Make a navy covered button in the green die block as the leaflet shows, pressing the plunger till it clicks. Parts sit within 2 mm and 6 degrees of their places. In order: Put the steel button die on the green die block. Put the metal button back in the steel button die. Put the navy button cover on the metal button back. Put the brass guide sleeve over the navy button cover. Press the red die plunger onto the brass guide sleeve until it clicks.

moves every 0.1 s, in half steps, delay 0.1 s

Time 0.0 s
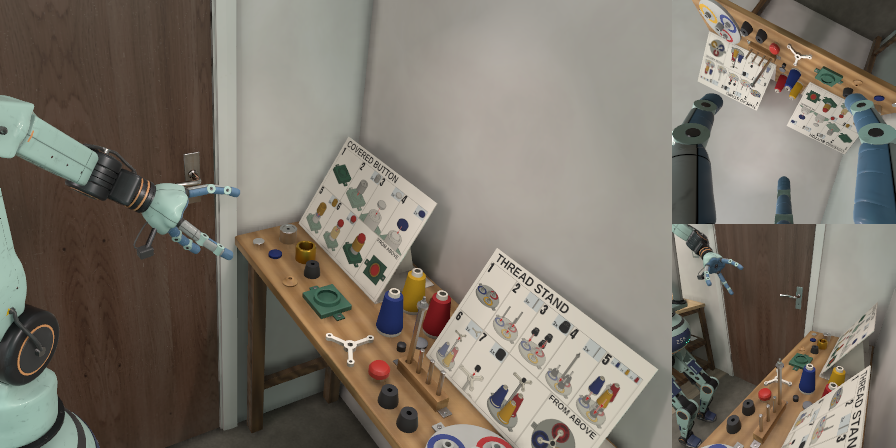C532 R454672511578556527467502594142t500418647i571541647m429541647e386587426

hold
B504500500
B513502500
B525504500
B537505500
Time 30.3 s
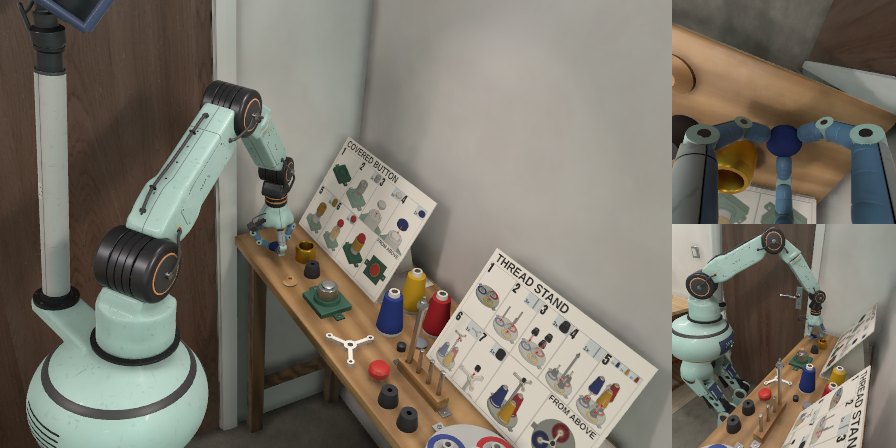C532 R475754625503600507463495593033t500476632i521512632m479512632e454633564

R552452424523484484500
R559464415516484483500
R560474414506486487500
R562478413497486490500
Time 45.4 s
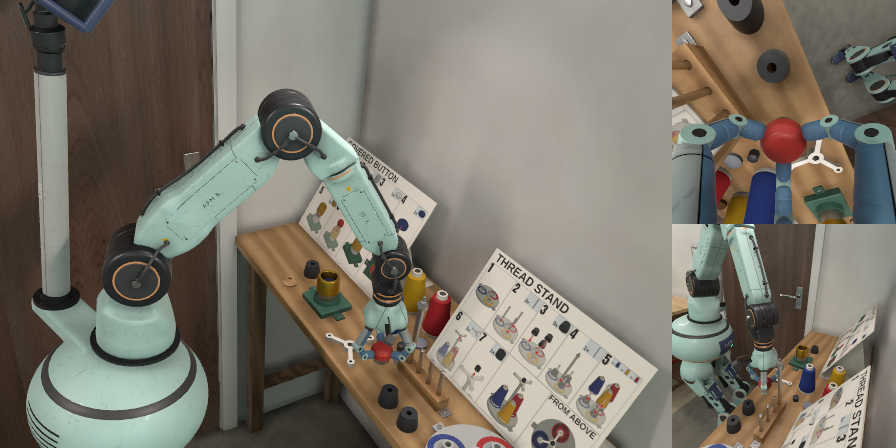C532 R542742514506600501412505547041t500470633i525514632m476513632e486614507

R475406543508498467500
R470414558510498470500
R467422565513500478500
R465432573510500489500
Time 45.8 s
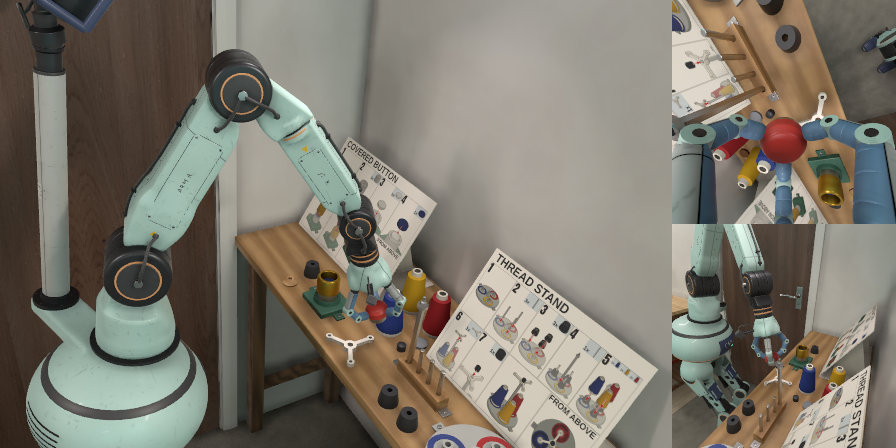C532 R537724523527596507414520547041t500470633i525514632m476513632e465598507

R461442582509498499500
R459458590508498505500t500515492m520487487
R458472593508498505500
R456488597507498508500
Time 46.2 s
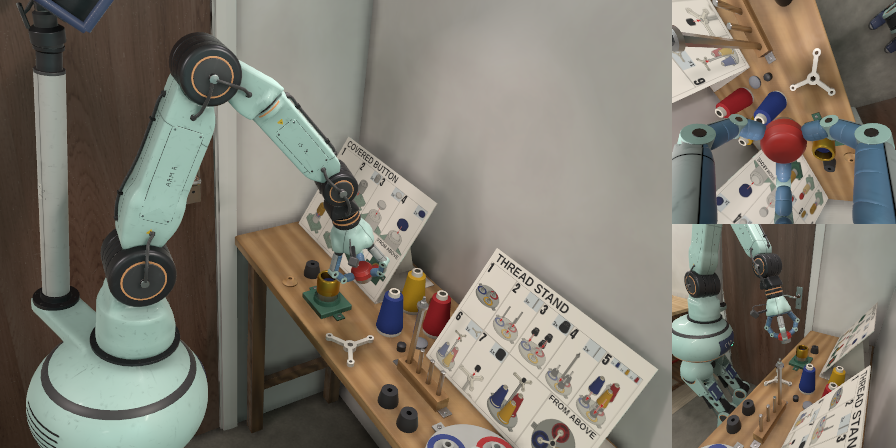C532 R527711543530594514415520548041t500470633i525514632m476513632e451593508

R456504597506498510500
R458526593500498516500
R462546588493498523500
R468564578486500527500
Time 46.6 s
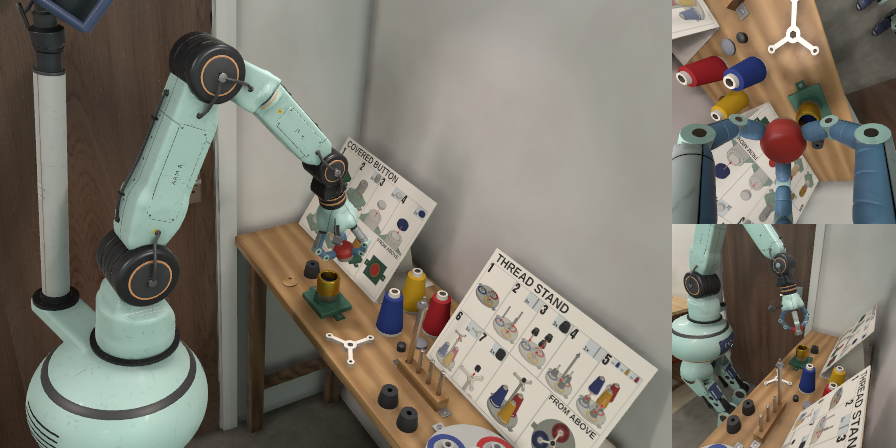C532 R519712561523596516413513548041t500470633i525514632m476513632e451594514

R474576565482500528500
R482576544482500525500
R489566525485500518500
R496540509492500510500
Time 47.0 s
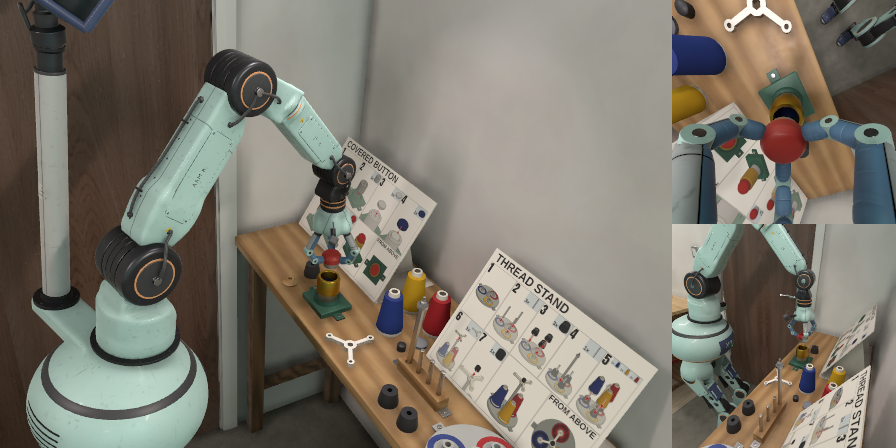C532 R512729575503600502412502547041t500470633i525514632m476513632e463605529

R499514503
R500502500
hold
Rt500516491i480489489
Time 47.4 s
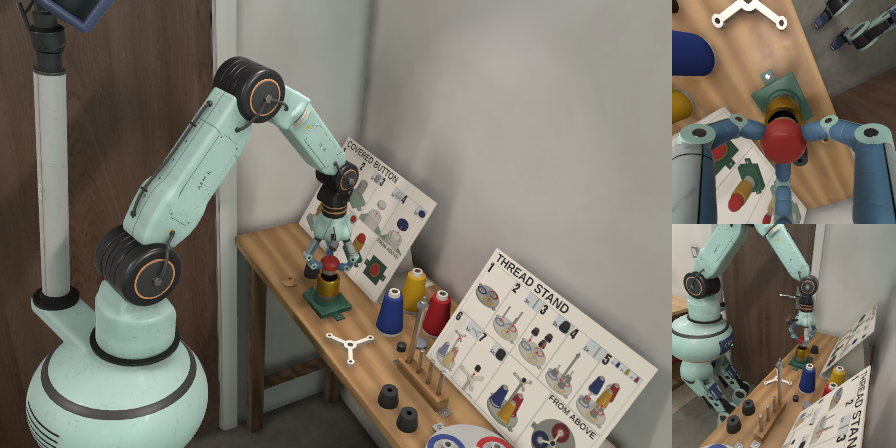C532 R511733576500600500412500547041t500470633i525514632m476513632e467610533

R500498500
hold
hold
R500512500
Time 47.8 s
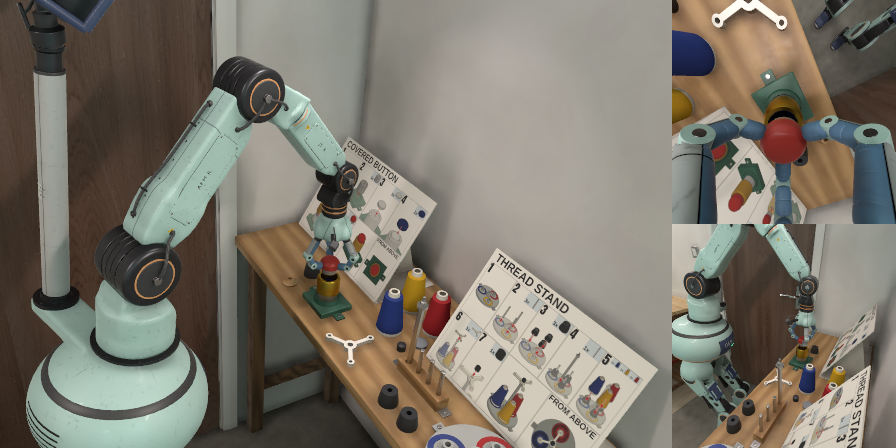C532 R512733576500600500412500547041t500470633i525514632m475513632e467610533

R501526502
R501528502
R500522500
R500518500
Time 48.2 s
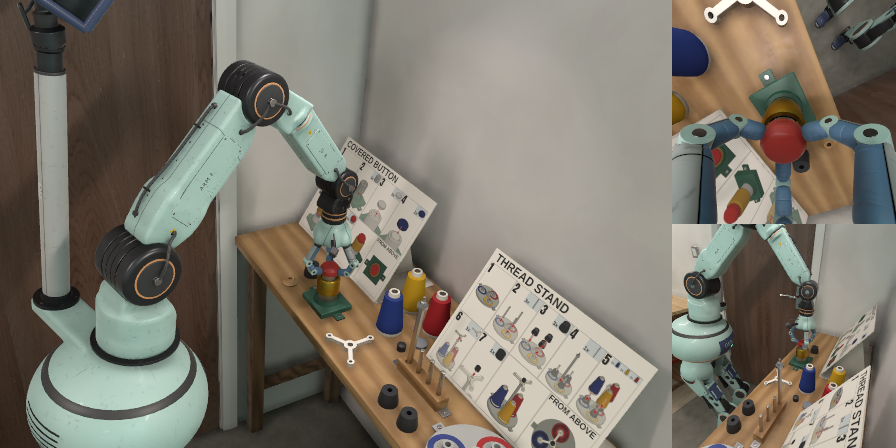C532 R512738576500600500412500547041t500470633i525514632m475513632e469612535

R500514500
R500510500
hold
hold
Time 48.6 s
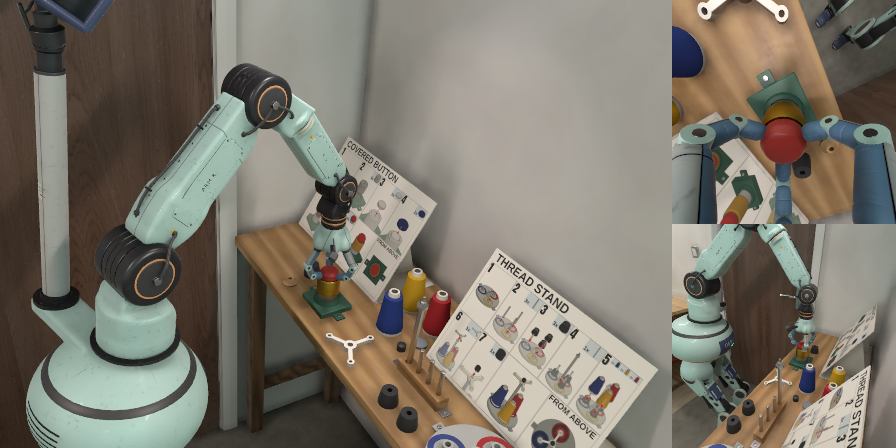C532 R512741576500600500412500547041t500470633i525515632m475513632e470614536

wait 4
R500508500
R500514500
R500518500
R500524500i481489489
R500524500t500514494i480488487m521489487
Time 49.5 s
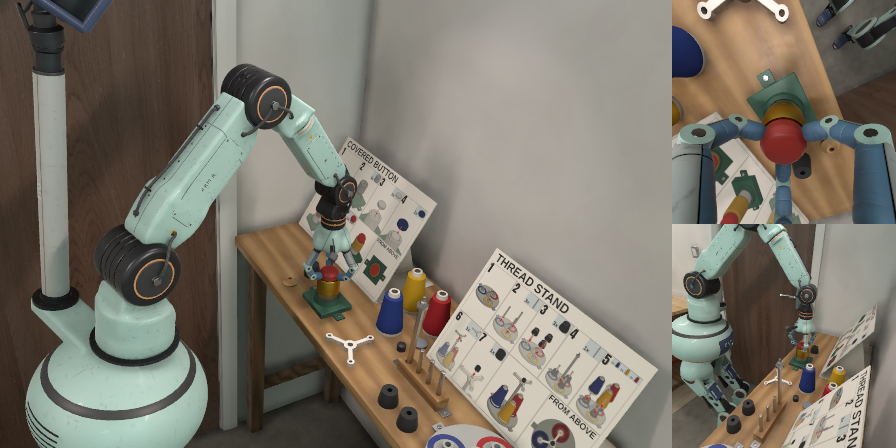C532 R512741576501600500412501547041t500470632i525515632m475513632e470614536

R500524500
hold
hold
R499512498
R499502498
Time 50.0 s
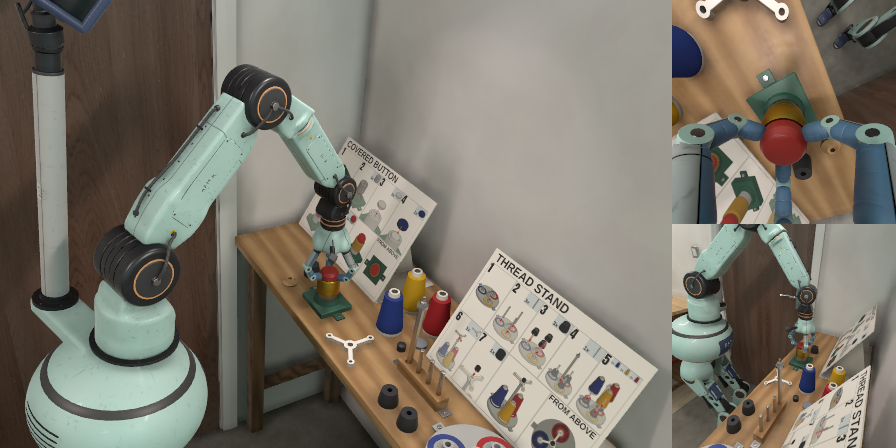C532 R512742576501600500412501547042t500470631i525514630m475513631e470614536

R500496500
R500492500
hold
R500494500
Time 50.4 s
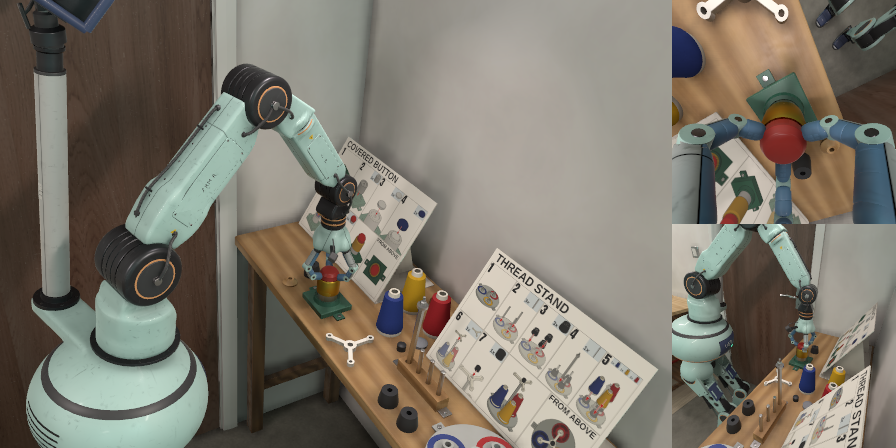C532 R512741576501600500412501547041t500470633i525514631m476513632e470614536

hold
hold
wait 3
R500500500t500508496i489494494m511494494
Rt500500499i499500500m501500500
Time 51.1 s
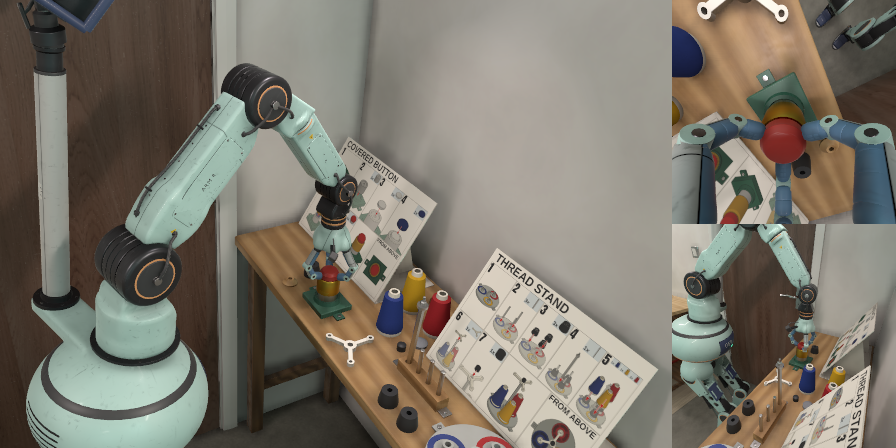C532 R512741576500600500412500547041t500470633i525514632m476513632e470614536

Rt500498500i502501500m498501500
Rt500496501i503502502m497502500
Rt500493506i508505510m491505509
R499496498t500481514i518510516m483510515
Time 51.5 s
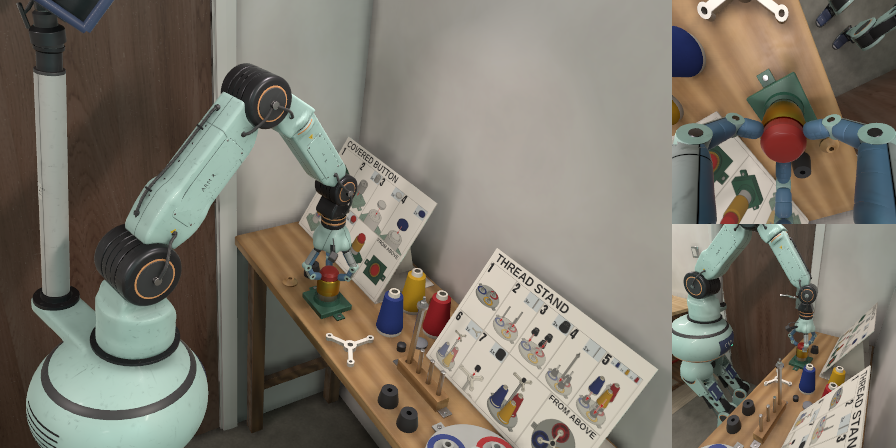C532 R512741576500600500412500547048t500467633i528516633m473515633e470614536

R499476498t500486512i513508512m487508512
R499452498i506504505
R494430494502500499500
R486420488504500495500
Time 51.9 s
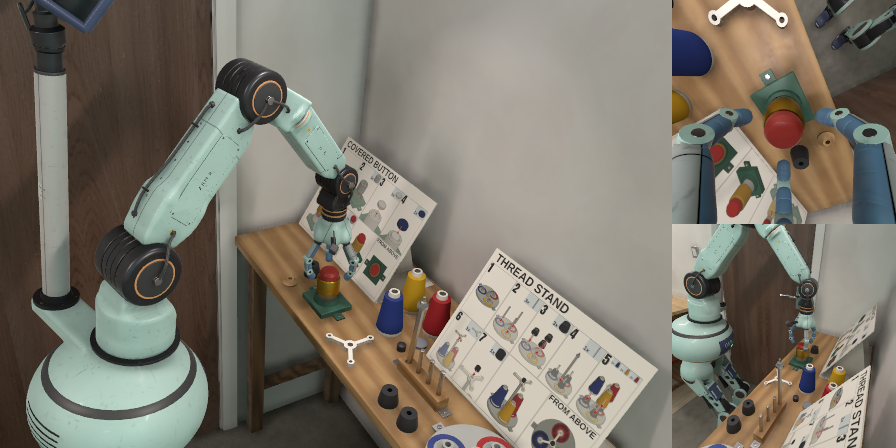C532 R512735576501600500412500547080t500452647i542524647m459523646e468611534

R470426474510500489500t500500499
R456438459516500483500
R447450450519500481500
R445460447521500480500
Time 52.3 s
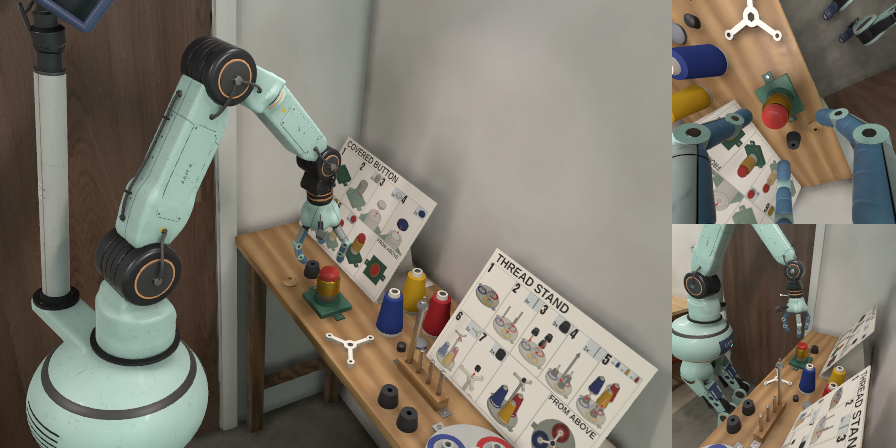C532 R506720571509599508412504547080t500452646i542524647m458524646e455598522

R454470455517498482500
R463476466512500486500
R480488482
hold
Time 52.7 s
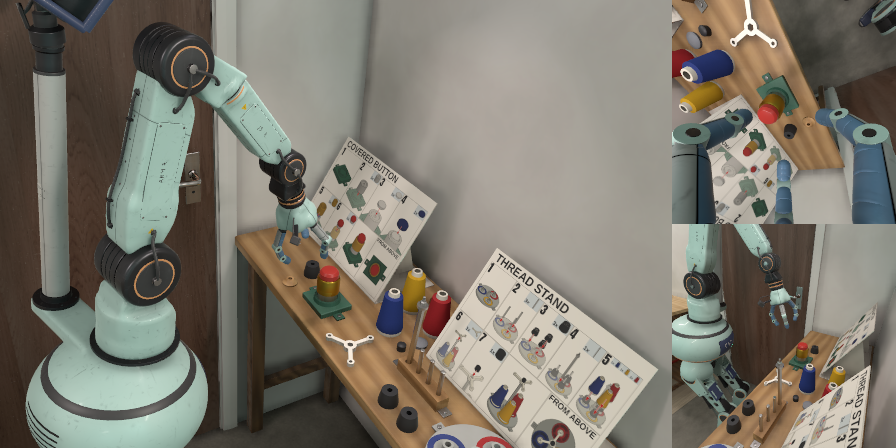C532 R495712561523595522413510548080t500452646i542524647m459524646e439589507

hold
hold
hold
hold
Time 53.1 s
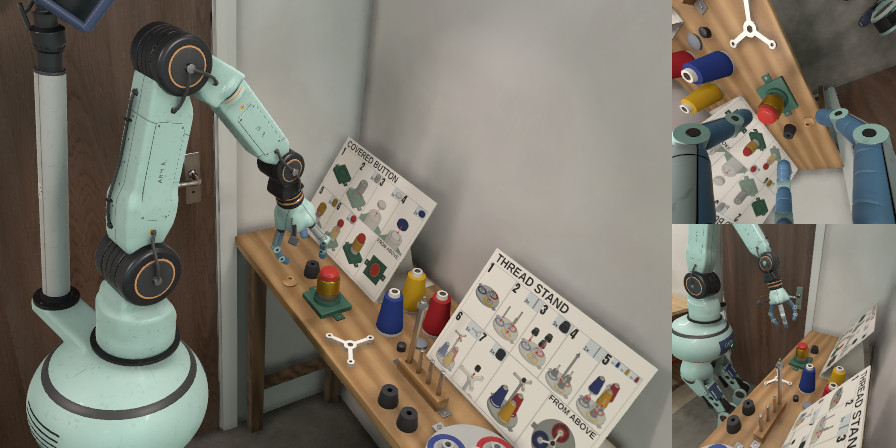C532 R495712560522595521413510548080t500452646i542524647m459524646e438589506

hold
hold
hold
hold
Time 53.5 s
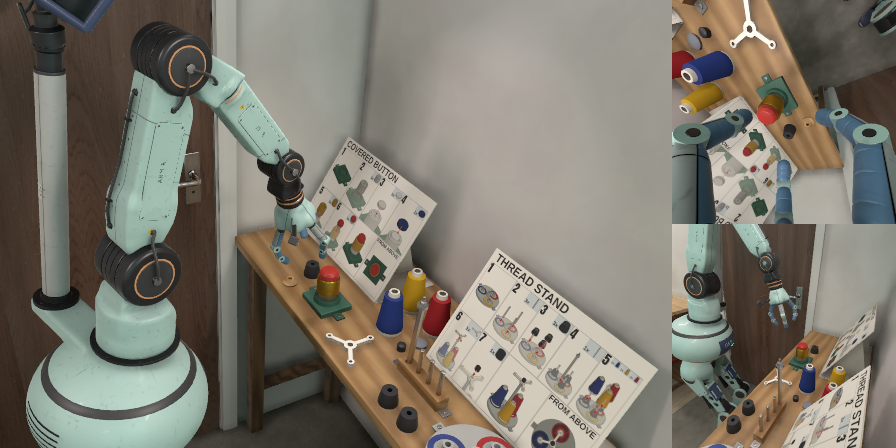C532 R495712560522595521413510548080t500452646i542524647m459524646e438589506

hold
hold
hold
hold
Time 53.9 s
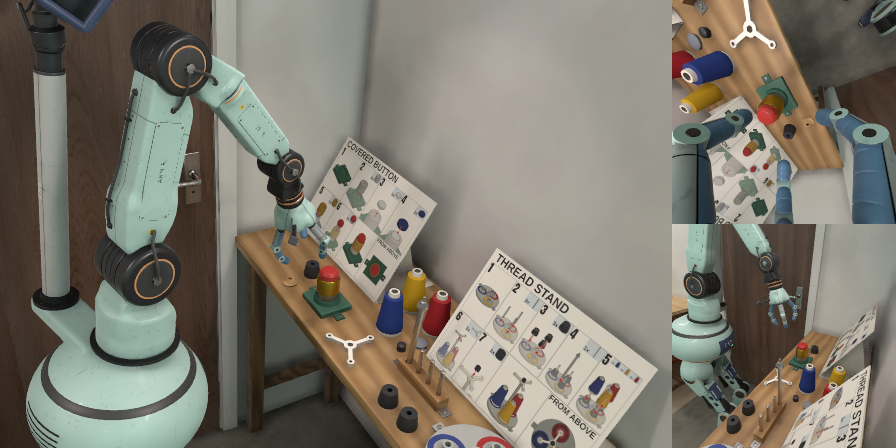C532 R495712560522595521413510548080t500452646i542524647m459524646e438589506

done
